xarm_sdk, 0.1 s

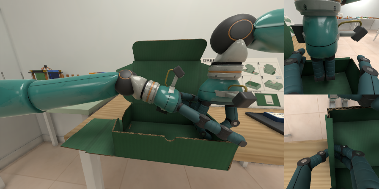R 430 -146 816, -2 1 -100, 2 100 1, 3, tips 0 -10 142, 12 10 144, -12 10 145. L 414 -135 875, -14 -94 -30, -99 15 -1, 126, tips 0 76 145, 12 -75 146, -12 -76 146. Base. Head 7 16. Camera 190 11 986, 96 12 -27, 12 -99 0
right.set_servo_cartesian([429.5, -146.0, 816.2, 179.6, -1.3, 178.8])
right.set_gripper_position(19)
right.move_thumb(0.0, -9.9, 142.5)
right.move_index(11.5, 10.0, 144.2)
right.move_middle(-11.5, 10.0, 144.9)
left.set_servo_cartesian([413.9, -134.9, 875.2, -177.7, -72.4, -100.7])
left.set_gripper_position(850)
left.move_thumb(0.0, 76.1, 145.2)
left.move_index(11.5, -75.3, 146.1)
left.move_middle(-11.5, -75.7, 145.9)
base.move(0.0, 0.0, 0.0)
head.move(6.9, 15.8)

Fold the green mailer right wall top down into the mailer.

right.set_servo_cartesian([429.3, -147.1, 801.1, 180.0, -2.0, 178.7])
right.set_gripper_position(0)
right.move_thumb(0.0, 12.0, 130.9)
right.move_index(11.5, -5.4, 137.8)
right.move_middle(-11.5, -7.4, 137.5)
left.set_servo_cartesian([415.6, -132.7, 868.5, -191.0, -71.4, -87.6])
left.move_thumb(0.0, 76.0, 145.3)
left.move_index(11.5, -74.6, 145.9)
left.move_middle(-11.5, -72.3, 147.4)
head.move(6.7, 15.7)
